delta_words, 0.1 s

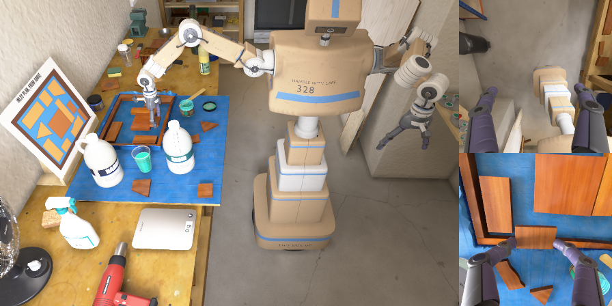R -371 974 1163, 0 100 0, 5 0 100, 60, tips 0 -39 146, 0 37 146. L 563 772 759, 0 100 0, -100 0 2, 126, tips 0 75 146, 0 -74 147. Base. Camera 1056, -2 72 69, 100 3 0

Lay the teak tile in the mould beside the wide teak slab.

R left 1 down 3 tipaway 0 close 15t500517497i500475494 L left 2 tipaway 0 B500500500
